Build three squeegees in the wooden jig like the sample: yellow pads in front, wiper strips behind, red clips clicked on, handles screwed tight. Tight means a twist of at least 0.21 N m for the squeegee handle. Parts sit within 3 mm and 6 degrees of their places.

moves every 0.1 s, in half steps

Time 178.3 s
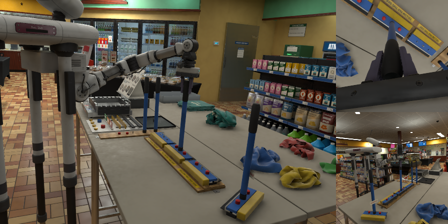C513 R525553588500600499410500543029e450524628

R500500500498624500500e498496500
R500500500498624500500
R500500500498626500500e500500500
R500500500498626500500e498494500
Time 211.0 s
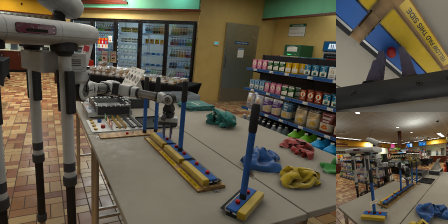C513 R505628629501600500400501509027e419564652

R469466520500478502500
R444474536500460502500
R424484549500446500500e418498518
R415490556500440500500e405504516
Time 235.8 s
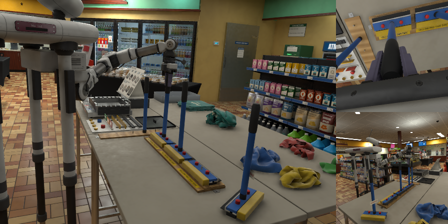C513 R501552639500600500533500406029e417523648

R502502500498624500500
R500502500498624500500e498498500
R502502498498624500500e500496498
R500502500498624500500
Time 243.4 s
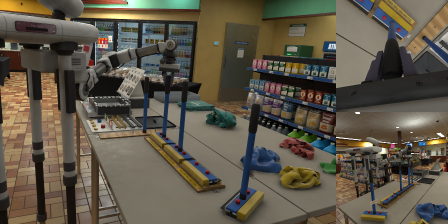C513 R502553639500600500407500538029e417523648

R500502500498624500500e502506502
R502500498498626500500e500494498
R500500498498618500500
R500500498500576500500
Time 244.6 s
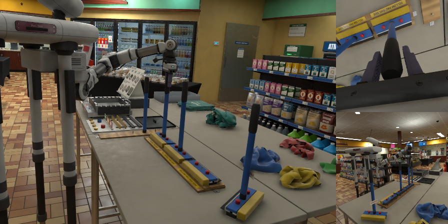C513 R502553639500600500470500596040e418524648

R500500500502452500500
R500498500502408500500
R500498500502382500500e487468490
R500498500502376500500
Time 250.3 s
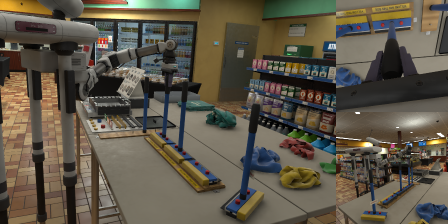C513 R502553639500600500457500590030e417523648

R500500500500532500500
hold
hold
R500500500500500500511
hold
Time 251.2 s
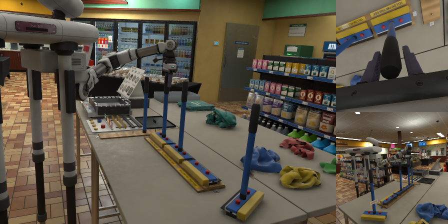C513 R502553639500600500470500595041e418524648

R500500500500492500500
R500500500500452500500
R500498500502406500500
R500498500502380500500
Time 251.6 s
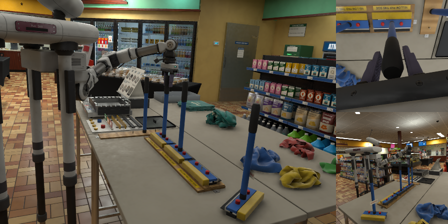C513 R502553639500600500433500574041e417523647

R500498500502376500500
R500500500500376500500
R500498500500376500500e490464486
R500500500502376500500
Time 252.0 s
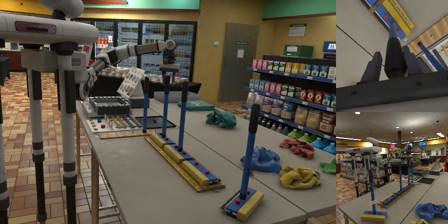C513 R502553639500600500400500497041e415517645

R500500500502376500500e495478491
R500500500502376500500e498494498
R500500500502376500500e502504502
R500500500502376500500e500500500
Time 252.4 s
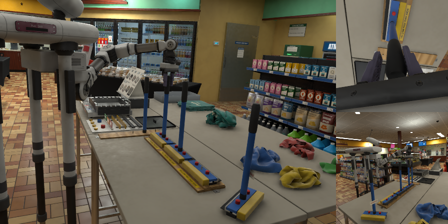C513 R502553639500600500438500421041e415514644

R500500500502376500500e502504502
R500500500502376500500e500504502
R500500500502376500500
R500500500502376500500e498500500
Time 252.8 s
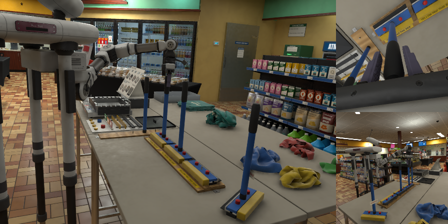C513 R502553639499600500520500402041e415513644

R500498500502376500500e498504502
R500500500500376500500e501508504
R500502502502374500500
R500502500502374500500e500502500
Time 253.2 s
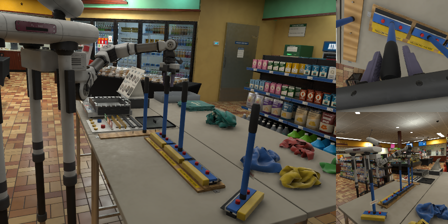C513 R502553639499600500588500453041e414513644

R500498498502376500500
R500500500502376500500e503510505
R500498502502376500500
R500502498500376500500e504504503
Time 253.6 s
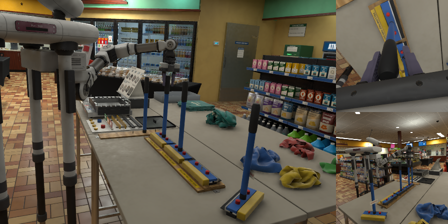C513 R502552639500600500593500537041e414514644

R500500500502384502493e500502500
R500500500500424500500
hold
R500500500500494500493
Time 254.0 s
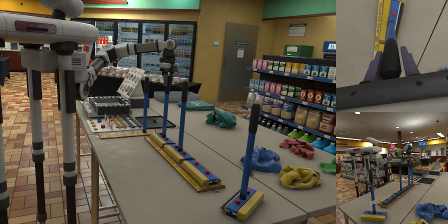C513 R502552639500600500567500574030e414514644

R500500500500500502493
R500500500500500500493
hold
R500500500500500500493
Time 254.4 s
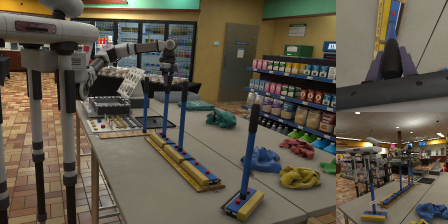C513 R502552639500600500567500574029e414514644

R502500500500510500500
R500500500500550500500
R500500500500594500500
R500500500498618500500
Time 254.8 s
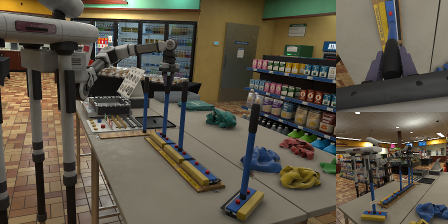C513 R502552639500600500592500539029e415516645

R500500500498624500500
R500500498498624500500
R500502498498624500500
R500502500498624500500
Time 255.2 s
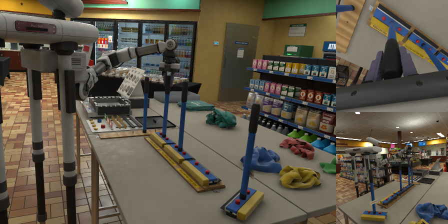C513 R502552639499600500589500455029e417521647

R500502500498624500500e504510503
R500502500498624500500
R500502500498624500500e502504500
R500502500498626500500e498496500
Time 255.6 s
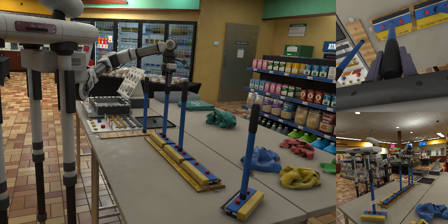C513 R502553639499600500523500403029e417524648

R500502500498626500500
R500502498498624500500e500502500
R502502500498624500500e500498498
R502502500498624500500
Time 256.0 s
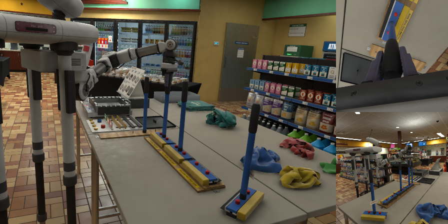C513 R502553639499600500440499420029e417523648

R500502500498624500500e498496500
R500502500498624500500
R500502500498624500500e500506502
R502502498498626500500e498496498
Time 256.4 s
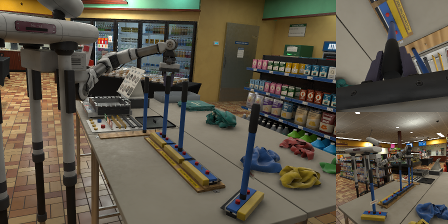C513 R502553639500600500400500495029e418524648

R500502500498626500500
R500502500498626500500e502506502
R502502500498624500500e500498500
R502502500498624500500
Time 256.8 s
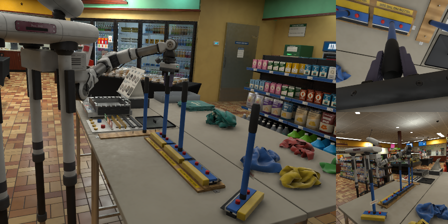C513 R502553639500600500431500572029e417523648

R500502498498618500500
R500502498498582500500
hold
hold
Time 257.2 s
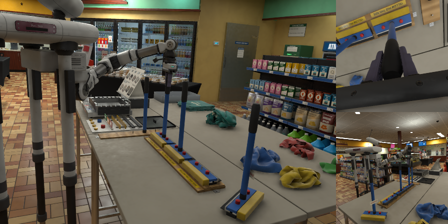C513 R501553639499600500469500595030e418526648

hold
R502500500500504500521
R502498500500504500524
hold
hold
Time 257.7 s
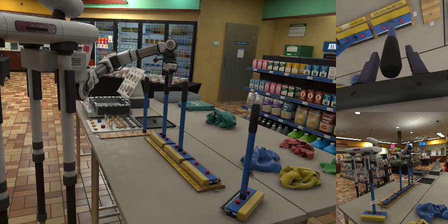C513 R502552639499600500471500596054e418525648

hold
R500496500
R500480500
R500462500
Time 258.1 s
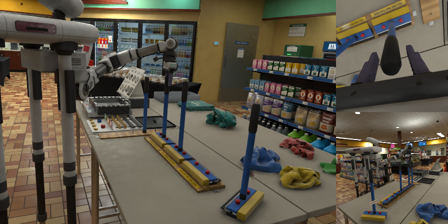C513 R502550639499600500471500596054e419525648

R500442500
R500432500500498500500
R495430505500496500500
R490438513500490500492
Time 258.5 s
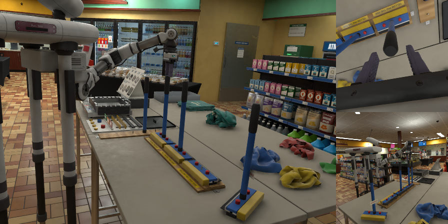C513 R501537639499600500469500595054e421518645

R475462535500474500500
R458488554502458500500
R442506574502444500500
R438514580500438500500e433498516
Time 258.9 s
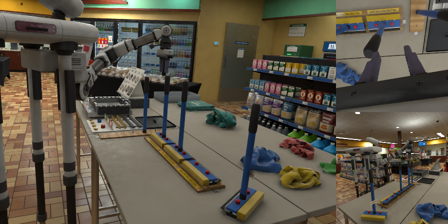C513 R492534651500600500441500581046e414516646

R435518581500436500500
R435520581500436500500
R437520582500436500500
R437520582500438500500
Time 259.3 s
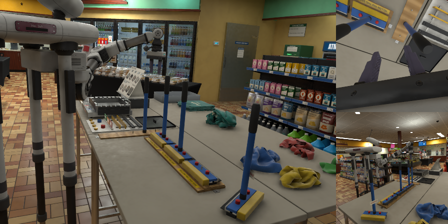C513 R479538667500600499412501547046e401516648

R440518576502442500500
R446516567502448502500
R458512552500458502500
R470510538500470500500
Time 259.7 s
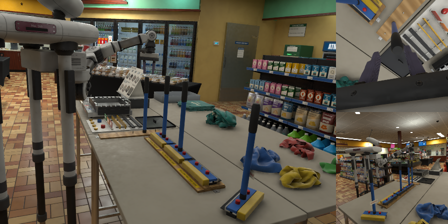C513 R469541680500600499401500515046e393517649

R485506522500482500500
hold
hold
hold
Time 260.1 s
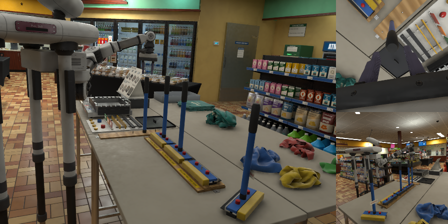C513 R468542682500600499400500509046e392518649

R500500500
R500502500
R498516498502500498500
R499532496504500499500
R498550498
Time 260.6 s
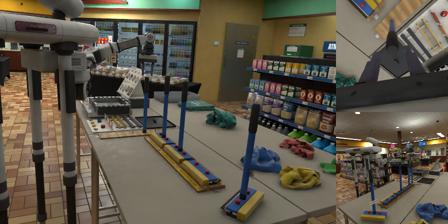C513 R468545681501600501400500509046e389519650

R500562500
R500566500
R500562500
R500546500
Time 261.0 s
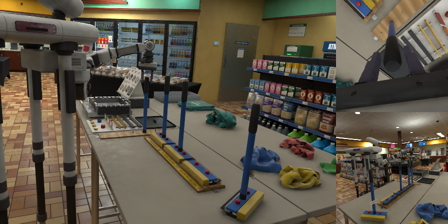C513 R468557682500600501400500509046e386525652

R500532500
R500516500
hold
hold
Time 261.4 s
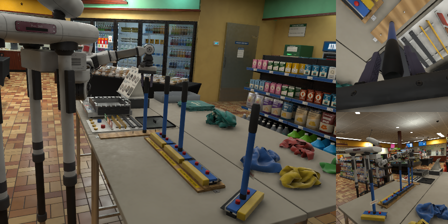C513 R468562682500600501400500509046e386527653

R500500500500500498460
R500500500500500498460
R500500500500500500460
R500500500
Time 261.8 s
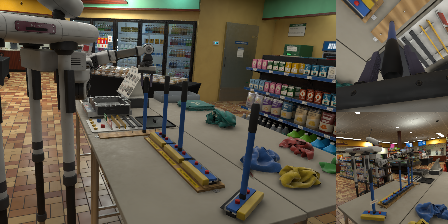C513 R468562682501600501400501509043e385527653

hold
R500500500500500500464
hold
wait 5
R500480500
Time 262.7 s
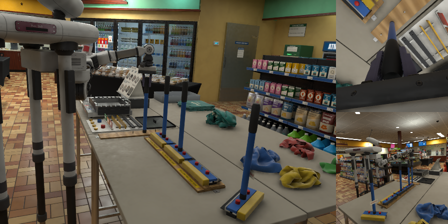C513 R468562682501600501400501509029e385527653

R500460500
R503440492500496500500
R507436481500488500500
R517446452502468500500
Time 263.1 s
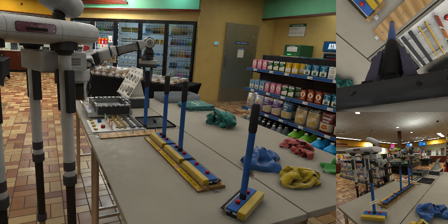C513 R469550679501600501400501504029e388522651

R525464425500450500500
R532480406500440500500
R533490402500436500500e507462483
R533496400500434500500
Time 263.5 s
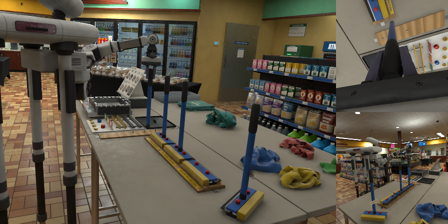C513 R475547660500600502408501462029e389515648

R533498398498434498500e518476488
R535498398498434498500e527490494
R535498400500434500500e537498497
R535498400500432500500e543496496
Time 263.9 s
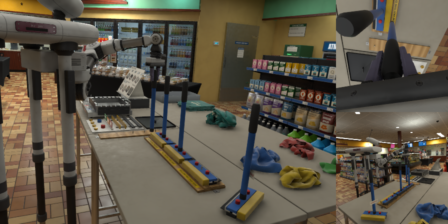C513 R482546639500600501434501424029e394511646

R535498398500432500500e547498497
R539498401500434500500e555498494
R541500403498434500500e564506493
R545500403498434500500e565498485
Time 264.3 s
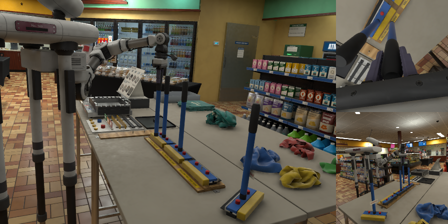C513 R490547619500600500476501403029e405511645

R547500404500432500500e571498482
R548498406502432500500e580502479
R552500409500434498500e580506476
R554500411500434498500e582504468
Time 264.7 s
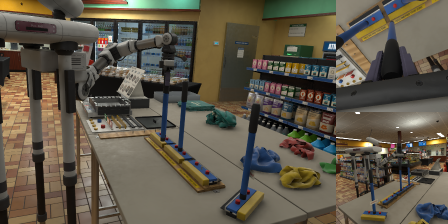C513 R500547600500600501522500402029e421511641

R556500411500432500500e581498459
R560500410500432500500e586502454
R562500412500434498500e585504448
R562502412502434498500e574494440
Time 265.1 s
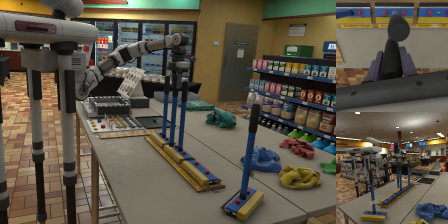C513 R513547582500600500564500423029e438512632

R561500414500434498500e574498434
R562498412500434498500e575504432
R562500412500434498500e572504426
R562502412502434500500e563494416
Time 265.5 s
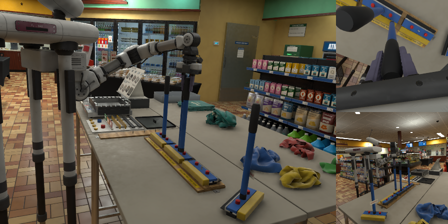C513 R525547565500600501592500460029e453512617

R560502412500434498500
R562500412500434498500
R561500416500434498500
R556500419502438498500
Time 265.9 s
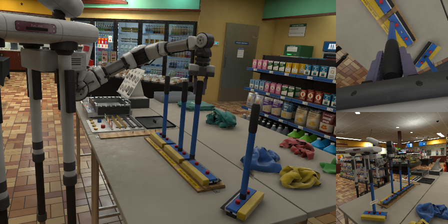C513 R538547547500600500600500506029e465511598

R551500427502444498500
R541500441500454498500
R530500458500466498500
R517500480500482498500
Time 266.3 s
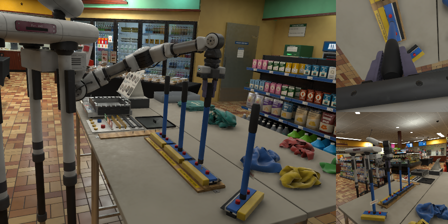C513 R546547536500600501594500534029e471513581

R505498493
hold
hold
R503502494
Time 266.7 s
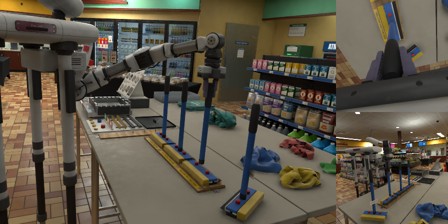C513 R546547536500600501594499535029e471513579

R506506487
R506510489
R503512494
hold
